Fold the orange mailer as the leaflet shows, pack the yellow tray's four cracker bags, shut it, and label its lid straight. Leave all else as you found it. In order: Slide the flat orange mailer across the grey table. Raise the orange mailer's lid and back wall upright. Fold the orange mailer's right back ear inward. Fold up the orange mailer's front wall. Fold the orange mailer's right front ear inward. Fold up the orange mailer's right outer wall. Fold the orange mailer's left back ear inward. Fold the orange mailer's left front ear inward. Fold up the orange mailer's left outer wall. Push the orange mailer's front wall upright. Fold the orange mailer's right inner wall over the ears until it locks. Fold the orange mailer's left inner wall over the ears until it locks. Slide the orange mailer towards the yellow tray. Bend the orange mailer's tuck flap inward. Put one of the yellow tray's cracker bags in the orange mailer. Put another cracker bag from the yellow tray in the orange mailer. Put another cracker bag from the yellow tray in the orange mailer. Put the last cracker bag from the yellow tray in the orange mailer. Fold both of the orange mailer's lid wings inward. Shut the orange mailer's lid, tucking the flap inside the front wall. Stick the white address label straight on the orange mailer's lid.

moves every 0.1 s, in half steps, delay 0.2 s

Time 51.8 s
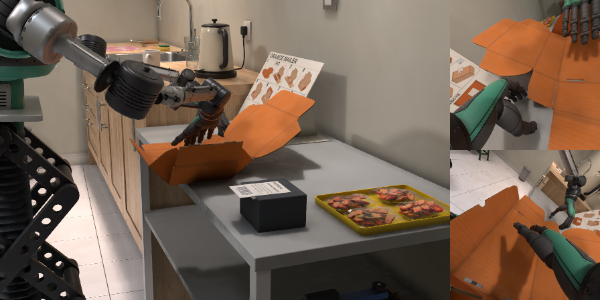C515 R484608626499600500469499595045t576575593i524628612m504640613r483638604l461621587e456546531 L492614701501598479415512551060t515491624i521416625m504416625r488415622l474417611e398544701

Rt457462506r502481508l506489508
Rt480481497i500495502l503494504
Rt490492497
R498508499l501498501
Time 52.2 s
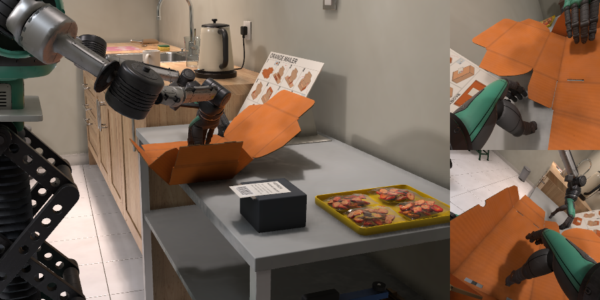C515 R484608626498600500469499595096t522495625i521607624m504608625r487609621l471605601e456546531 L492614701501598479415512551060t515491624i521416625m504416625r488415622l474417611e398544701

R499520497l501498501
R499530497l501498501
R500534496
R500534496 L487494495500496500500
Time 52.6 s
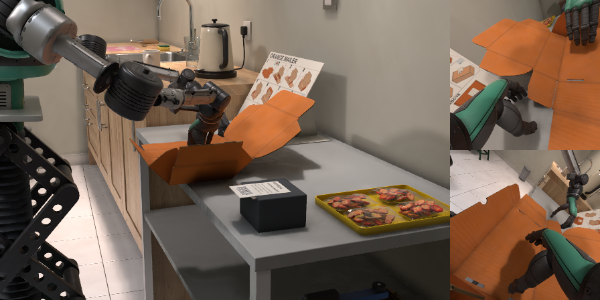C515 R484611626498600500468499595096t516488623i521606624m504607626r487607621l472603602e456547532 L492614702501598479415512551060t515491624i521416625m504416625r488415622l474417611e398544701

R499532497 L461484487501490503500
R499526497 L442474481502486504500
R498526496 L443464475503480506500
Rm498500501 L454466472503474511500
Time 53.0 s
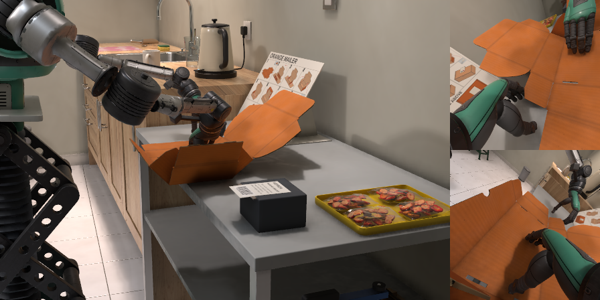C515 R484616626498600502469497595096t516488623i521606624m505606625r487607621l472602603e455549533 L486611700501598480412511546060t515491624i520415625m504416625r488415622l474417611e390544705

L468474468502472513500i501502500
L479480465500470512500
L486484464501468510500i501501500
Rm498502502 L491490463501468507500
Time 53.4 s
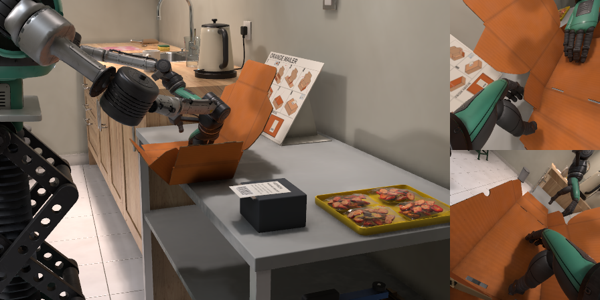C515 R484616626499600503469497595096t515487622i521606624m505605624r487607621l472602603e454550533 L477604694498598482404503528060t515491624i520416625m504416625r488415622l474417611e375539714

Rt500502500 L496492459500468504500i501500500
L502494453499468502500i501500500
Rt500503501m497502502 L511498444498468499500
Rt500505502 L519502437498472499500e522522485
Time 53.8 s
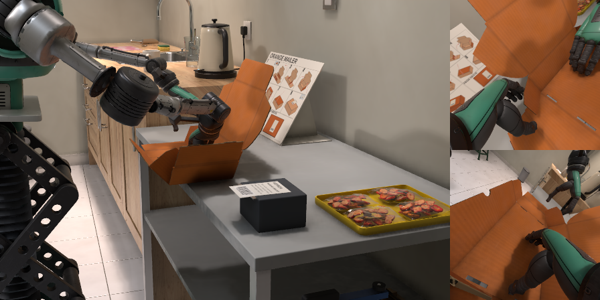C515 R484616626499600503468496595096t515487622i521606624m505606625r487607621l472602603e454550532 L474602685498599483400499504060t515491624i521416625m504416625r488415622l474417611e371536716

Rt501506502 L531510430500482496500i501499500e533530478
L540524429502490492500
Rt501504500 L549544438501494489500
Rm497502501 L549548454500496491500
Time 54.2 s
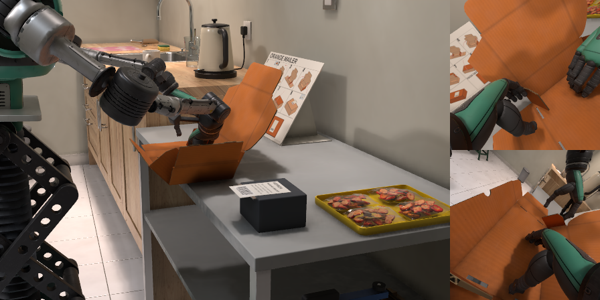C515 R484616625499600504468496595096t515488623i521606624m504606625r487607621l472602603e454549532 L478603671505598483401502487060t515491624i521417625m504416625r488415622l474417611e375540713

L529530477500498496500
Rt501505501
L502504504i500498500
L491496500
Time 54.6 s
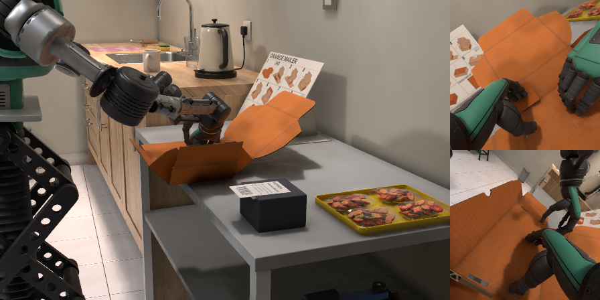C515 R484616625499600503468497595096t515489622i521606624m504607625r487607621l472602603e454549532 L486609663510598484402508484060t515491624i522416625m504416625r488415622l474416611e382549705

L460476489
L435452481502502501500
Rm497501501 L436430491504512500500
L444424505509522500500i499501500
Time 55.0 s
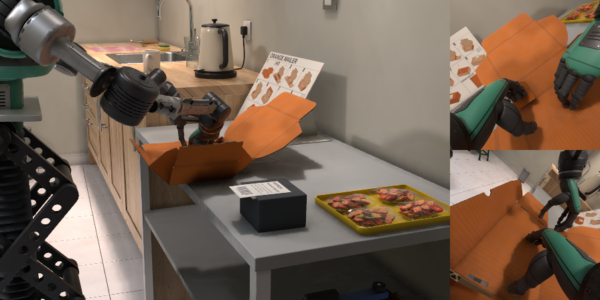C515 R484616625499600503468497595096t515489622i521606624m504607625r487607621l472602603e454549532 L480605661510598484402508484061t515491624i522415625m504416625r488415622l474416611e379548707

L450430520511528501500
Rm497500501 L448448526512532500500
L442472522509534496500
L429494515506534494500
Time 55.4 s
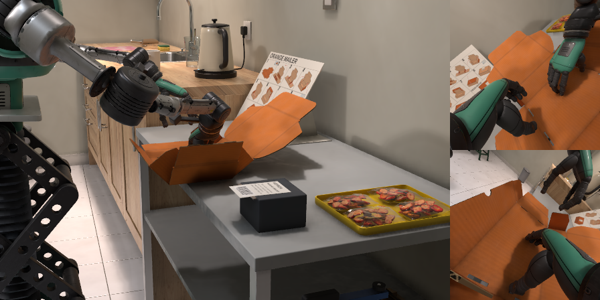C515 R484616625499600503468497595096t515489622i521606624m504607625r487607621l472602603e454549532 L467590663509599490400509501060t515491624i521415625m504416625r488415622l474416611e369539715

L421504510504534493500
L418506506505534491500
L418508502504530493500
L421520501503524495500
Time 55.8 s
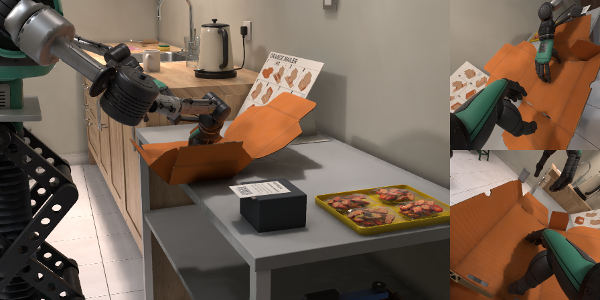C515 R484616625499600503468497595096t515488622i521606624m504607625r487607621l472602603e454549532 L451588665513599492405515527060t515491624i521416625m504416625r488415622l474416611e354525720

L433546501
L451570502500504500500
L490582506
R498526499495502502500 L527572513501502503500
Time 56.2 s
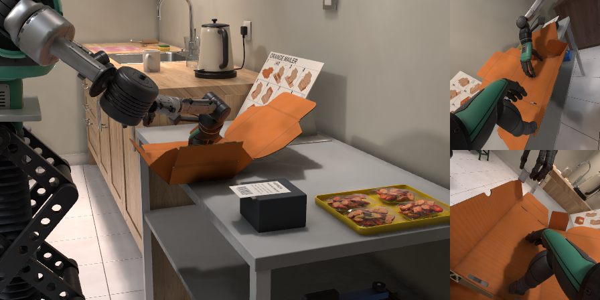C515 R484616625499600503468497595096t515488622i521606624m504607625r487607621l472602603e454549533 L434595665516598493410518540060t515491624i521416625m504416625r488415622l474416611e342513721

L552536518502508505500
Rm497500501 L561500518503516506500
L557482509503524506500e547506506
L551478499505528507500
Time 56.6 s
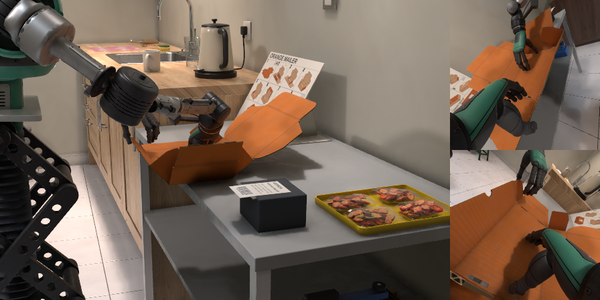C515 R484616625499600503468497595096t515488622i521606624m504607625r487607621l472602603e454549532 L440606668514599493412515544060t515491624i521416625m504416625r488415622l474416611e347522720

L550482489507530508500
L548490472506528510500
L547494449508518514500t500498500
L544500431512506516500t500497500
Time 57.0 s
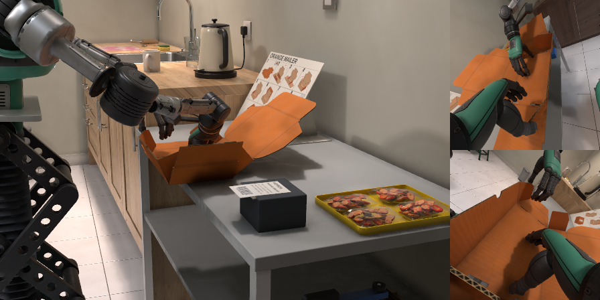C515 R484616625499600503468497595096t515488622i521606624m504607625r487607621l472602603e454549532 L450602667507600495422508562062t515492624i521416625m504416625r488415622l474416611e358524721

L535510423511492513500
L517524425509480512500t501496500
Rt502505501 L499538433508472509500
L489540446506472506500e527534476
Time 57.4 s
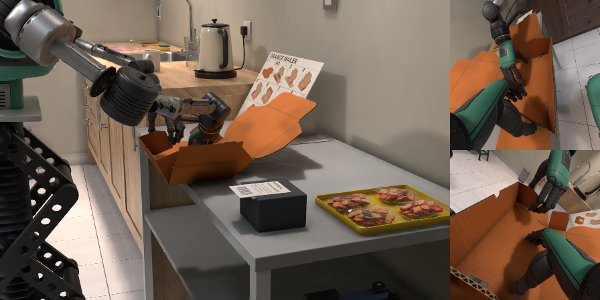C515 R484616625499600503468497595096t515488622i521606624m504607625r487607621l472602603e454549532 L457603652496600503423495564062t514492624i521416625m504416625r488415622l474416611e374532717

Rm498499502 L490524469501484503500e511518488
hold
L501504503t502499501
L509496508t502500501
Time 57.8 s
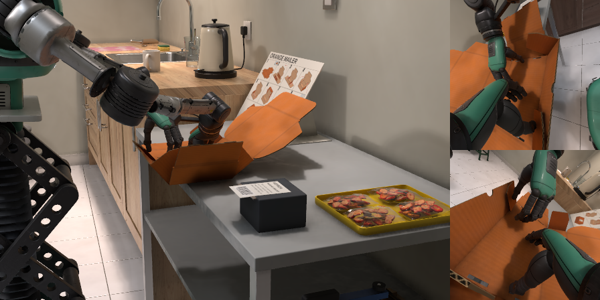C515 R484616625499600503468497595096t515489622i521606624m504607625r487607621l472602603e454549532 L455609642491599505415490551058t514489624i521416625m504416625r488415622l474416611e381539712

L534474521
L548446532t501501500
L524420530
L489414531500502500500t500501499
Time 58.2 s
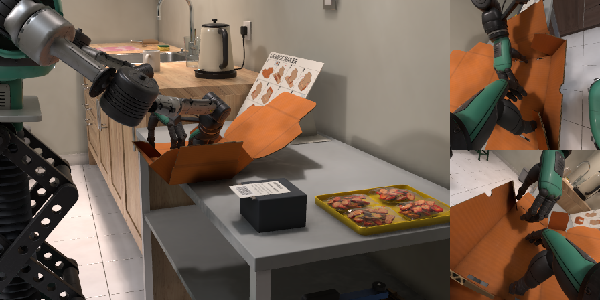C515 R484616625499600503468496595096t515488622i521606624m504607625r487607621l472602603e454550532 L459605645491599505415490551058t515489625i521416625m504416625r488415622l474416611e382538712

Rm497499501 L463434545501508498500
R498526499t502504502 L446458563502516497500t499501500
L437478575502520497500
L437490579502520497500
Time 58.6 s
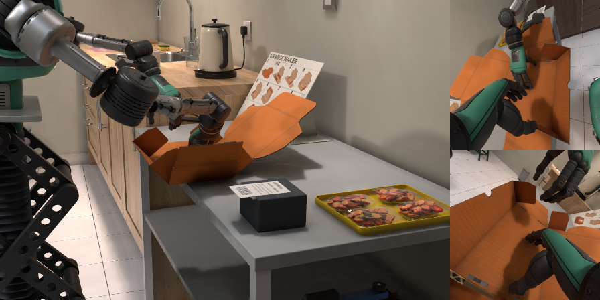C515 R484616625499600503468496595096t515488622i521606624m504607625r487607621l472602603e454550532 L455589653493600506417491555059t516490624i521416625m504416625r488415622l474416611e377530717

Rt502505501 L436496581502518497500
Rt502504500 L436496581501518498500
L436498581501518498500
Rt502504501 L437500582500518496500
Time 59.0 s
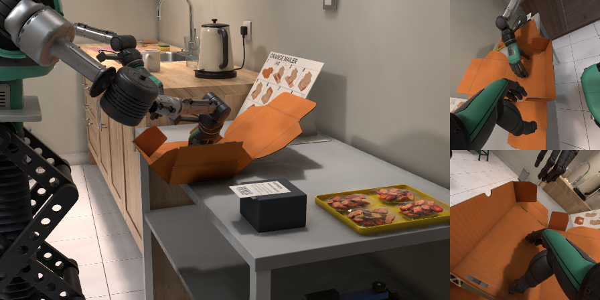C515 R484616626499600504468496595096t515488622i521606624m504606625r487607621l472602603e454550532 L441586670498600508425493566060t515491625i521416625m504416625r488415622l474416611e356519722

L436508584502520497500
Rt502504501 L440520581502522497500
Rm497500501 L446542571502520497500
L454564561502516497500
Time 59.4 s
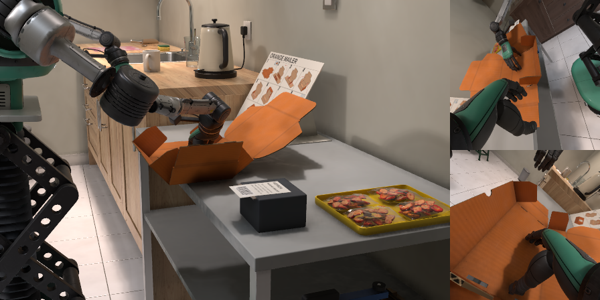C515 R484616626499600503468496595096t515488622i521606624m504606625r487607621l472602603e454550532 L427586688503600509435495576060t515491625i521416625m504416625r488415622l474416611e338507720

L461582552501514498500
L468590544501514498500
L472594537502514497500
L477596533502512497500
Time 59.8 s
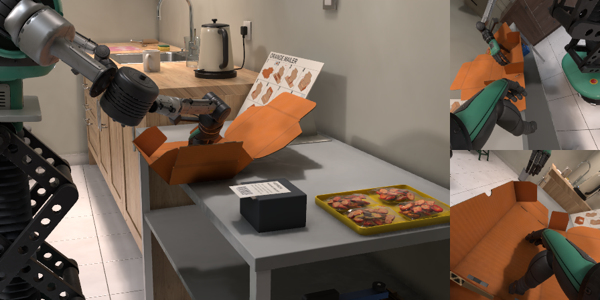C515 R484616625499600503468497595096t515488622i521606624m504606625r487607621l472602603e454550533 L417601700507599509444496583060t515491625i521416625m504416625r488415622l474416611e334504718

L480598528501510498500
Rm497500502 L484586523501510498500
L492550514
hold
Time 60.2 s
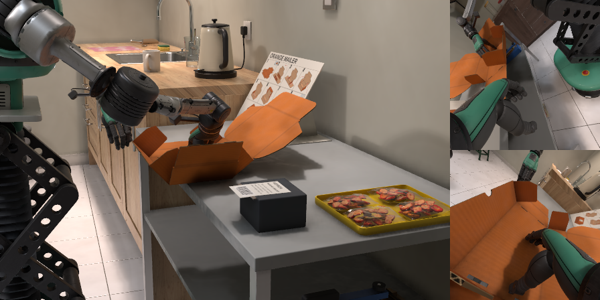C515 R484616625499600503468497595096t515488622i521606624m504606625r487607621l472602603e454550532 L412621707510599509452497587060t515491625i521416625m504416625r488415622l474416611e340511720

hold
hold
hold
hold
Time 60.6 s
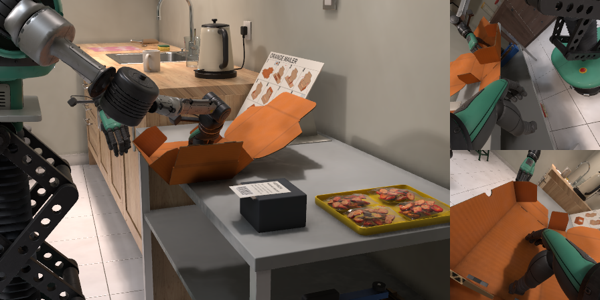C515 R484616625499600503468496595096t515488622i521606624m504606626r487607621l472602603e454550532 L411625708510599509453497588060t515491625i521416625m504416625r488415622l474416611e342514720

L505502503
Rm497500501 L507502504
hold
hold
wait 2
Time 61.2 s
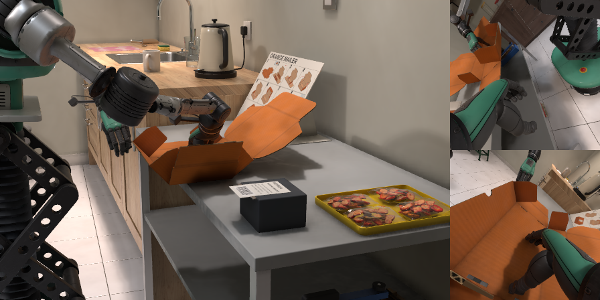C515 R484616625499600503468496595096t515488622i521606624m504606625r487607621l472602603e454550532 L411625708510599509453497588060t515491625i521416625m504416625r488415622l474416611e343515721

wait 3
Rm496500500
hold
hold
Rm497500501 Lt501500500i500499500
Lt519490501i501489499m500494501r500499500
Lt545467492i503471493m500476501r499488500l498495499
Rm497500502 Lt553444475i505452480m500452492r497467495l493479492
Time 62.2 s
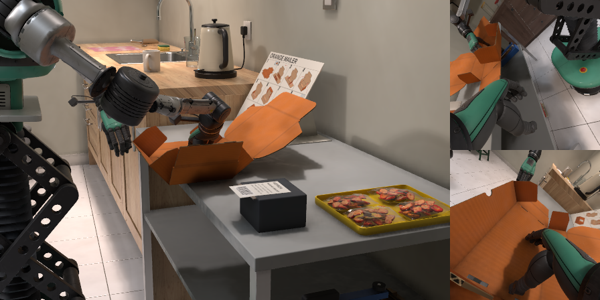C515 R484616625499600503468497595096t515488622i521606624m504606624r487607621l472602603e454549533 L411625708510599509453497588060t515491625i521416625m504416625r488415622l474416611e343515721

Lt533430458i504459479m500447483r496450482l490473486
Lt497434455i503472480m501462482l490471480
Lt483457470m501483488r498475482l493478481
Lt484480487i501494493m500490491l496487487
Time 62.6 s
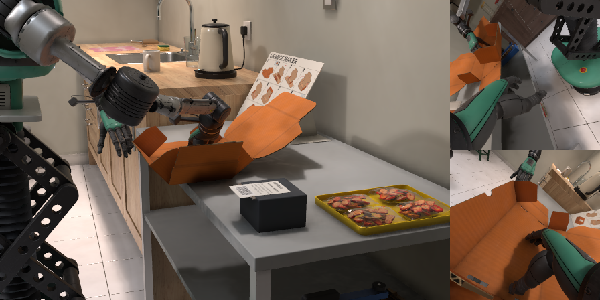C515 R484616625499600503468497595096t515488622i521606624m504606625r487607621l472602603e454550533 L411625708510599509453497588054t573438603i525370609m504370620r485382617l468399604e343515721

Lt494495498m500493493r499494493
Lt497500502l499497496
Lt499500501
Lm500500499
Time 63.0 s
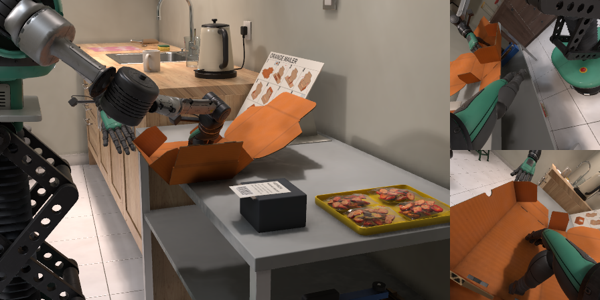C515 R484616625499600503468497595096t515488622i521606624m504606625r487607621l472602603e454550532 L411625708510599509453497588029t557396574i527357597m504348604r483357599l461381590e343515721

Lm500500499
Lt501500499m500501500
Lm500497496
R499528497 L502520504499506497500t499500500
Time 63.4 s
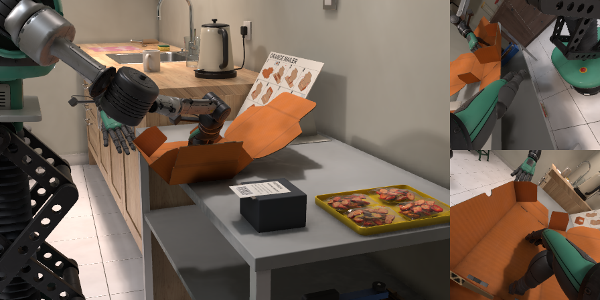C515 R484616625499600503468497595096t515488622i521606624m504606625r487607621l472602603e454550532 L411625708510599509453497588028t556396575i527357597m504350606r482356597l461380589e343515721

R499532497m498500502 L505554507498518492500m500495494
R499534497 L515568511495524488500
R499536497 L531552515495522488500e551548499
L545522518497514494500
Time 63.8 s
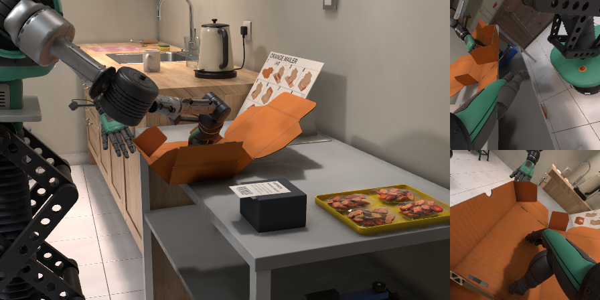C515 R484616625499600503468496595096t515488622i521606624m504606625r487607621l472602603e454550533 L412630708514599508459499591028t555396574i527357597m504350607r482356597l461380589e345518721

L556494523499506497500m500501500
L546468519m500497496
Rm496501501 L524436514
L513416505499498502500
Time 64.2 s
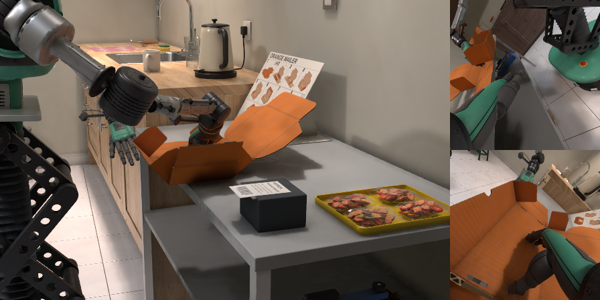C515 R484616626499600504468496595096t516488622i521606624m505606625r487607621l472602603e454549533 L420636712521598503469504595028t555396575i527357597m504350607r482356597l461380589e355526720

L521414496498494503500r500499500
Rt501504500 L536420486498490508500r499499500
L549426475499486513500m500501500r498500500
Rt500504501 L553438459501484519500m500497496r497500500
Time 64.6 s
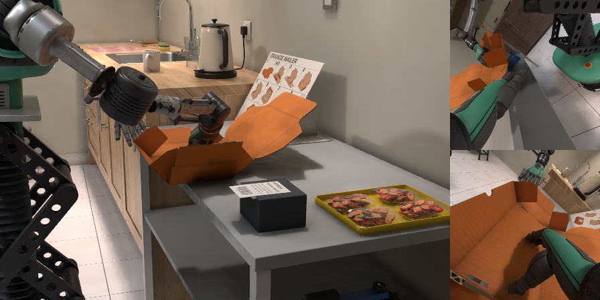C515 R484616626499600504468496595096t516488622i521606624m503606625r487607621l472602603e454550533 L424620712520598503468503595028t555396575i527357597m504350606r484356597l461380589e350518721

Rm499501502 L550454444500484525500
Rt500504501 L547470430501484526500r498498498
L544484422508484523500m500495494
L547492417513488517500m500495493r500500499e555510501
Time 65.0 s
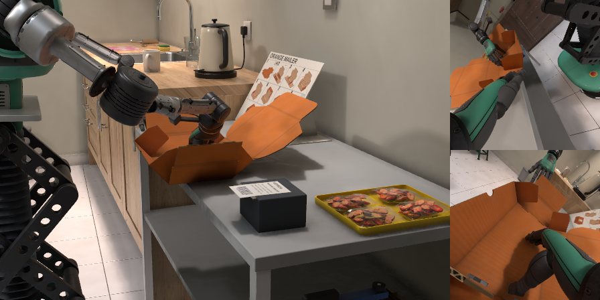C515 R484616626499600504468496595096t516488622i521606624m503606625r487607621l472602603e454550533 L433606704506600506458497591027t555396575i527357597m504351608r482356599l461380589e351516722

Rm500502501 L550506416519496515500i493500502m497497496r501500500e572512499
L542506434516502512500m499496493r501500500
L521504468m499495492
L498500512498498499500i500500499m497494491
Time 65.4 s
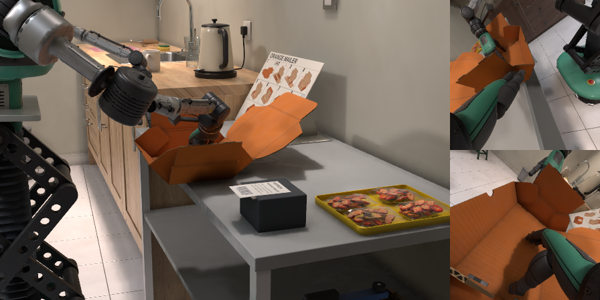C515 R484616626499600504469496595096t515488622i521606624m503606625r487607621l472602603e454550533 L441603687492599515453483587028t555396575i527356596m505350607r482355597l461380589e363519722

L475498557491492495500i501499498m497493490
L463494585490488497500m498495490
Rm500501501 L466488593492488498500i500499498l499498497
L468480590496488500500m500498495
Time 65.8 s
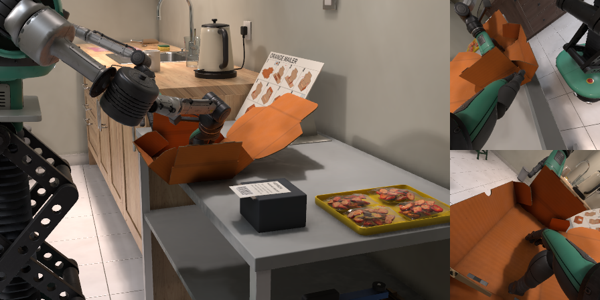C515 R484616626499600503469496595096t516489622i521606624m504607625r487607621l472602603e454550533 L441603688492598515452483586029t555396575i526357598m503348604r482355597l461380588e362518722

L472468585500488500500i500498497m501500501
L477450570502488501500m501499501
L487426548499488502500i501497497m501501503
Rm500500501 L495422525499486502500m501502503
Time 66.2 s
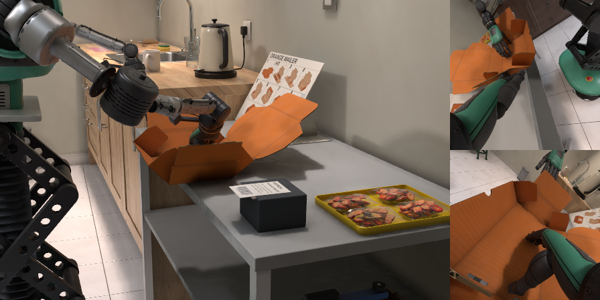C515 R484616626499600503469497595096t516489622i521606624m504607625r487607621l472602603e454550533 L433598707492599511444486582030t555396575i526359600m503344597r482355597l461380589e350514722

Rt499504501 L503434511501480503500i500497497
Rm500500502 L518456496501476503500i500498497
L539478481501470503500
L558492466502468504500
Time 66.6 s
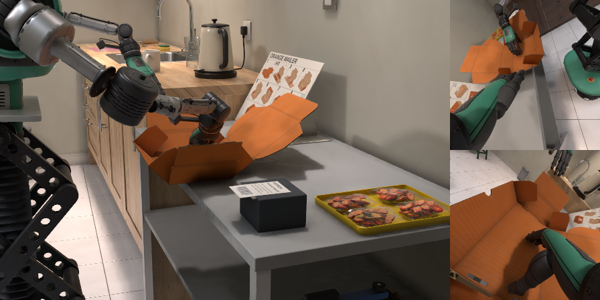C515 R484616626499600503469497595096t516488622i521606624m504607625r487607621l472602603e454550533 L431582713491599511435486575030t555396575i527356597m504346601r482355597l461380589e343509721

L572496454502470504500i500499498
L581498447501472503500i500499498
L583502443501474503500i500499498e572514506
L565502454500482500500
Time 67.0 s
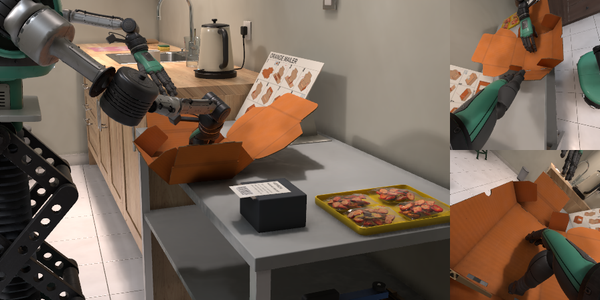C515 R484616626499600504469496595096t516488622i521606624m504606625r487607621l472602603e454550533 L441578706486599510420483558029t555396575i526358598m504346601r482355597l460380589e349511722

Rt498504500 L532500479
L508504498500498500500
hold
hold
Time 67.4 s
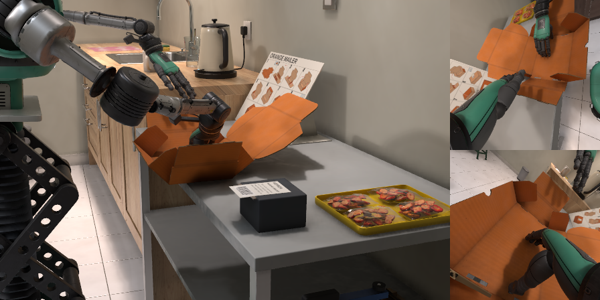C515 R484616626499600503469496595096t516488622i521606624m504607625r487607621l472602603e454550533 L453578697484598508413482547029t555396575i526359600m504346601r482355597l460380588e360513723

L505502503t501500500i500500499
Rt498504501 Lt514512506i499506506m500504504r500501501l500497497
Rm500499501 Lt523538524i497518515m500516514r502508508l500498498
Lt510568541i496524517m499525518r503516514l504504505
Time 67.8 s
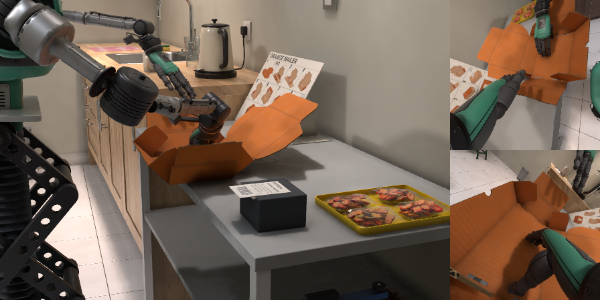C515 R484616626499600504469496595096t516488622i521606624m504607625r487607621l472602603e454550532 L453578697484598508413482546028t556397575i526361602m504347601r482355597l460379588e360513723

Lt471588544i496523514m500540518r504528519l507509509
Lt441581527i498516507m500527510r504528516l510516514
Lt452547510i499507503m500517505
Lt475525498m500507501r501511504
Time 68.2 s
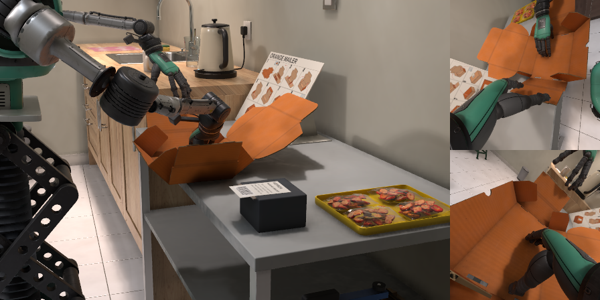C515 R484616626499600503469497595096t516488622i521606624m504607625r487607621l472602603e454550533 L453578697484598508413482546074t558475622i521389622m504382623r486377615l466385594e360513723

Lt492510498l502503502
Lt493505498m500503500
hold
Ll500498499
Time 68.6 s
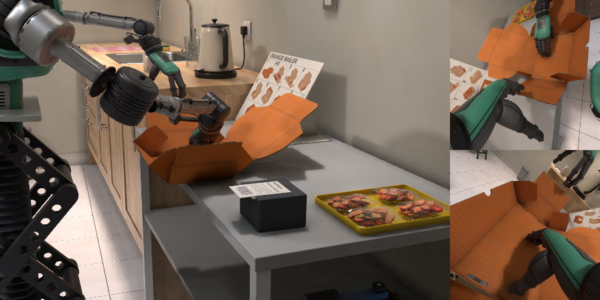C515 R484616626499600503469497595096t516488622i521606624m504607625r487607621l472602603e454550533 L453578697484598508413482546096t520511624i521394624m504393625r487393621l472397603e360513723

Lt499500500
hold
Rt497504501
hold
hold
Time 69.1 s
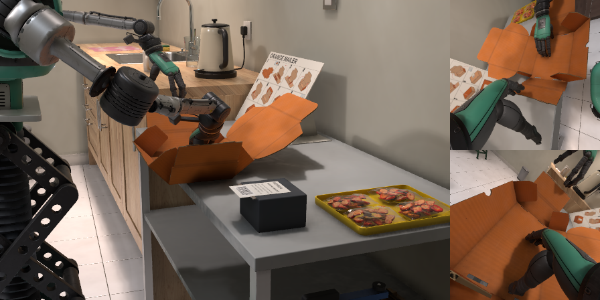C515 R484616626499600503469497595096t516488622i521606624m504606625r487607621l472602603e454550533 L453578697484598508413482546096t515512623i521394624m504394625r487393621l472396602e360513723

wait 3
R497532494m501500502 L500504472499486497500
R497530494 L494504441498474495500
L491502431497468494500
Rt497504500 L492502433497468494500
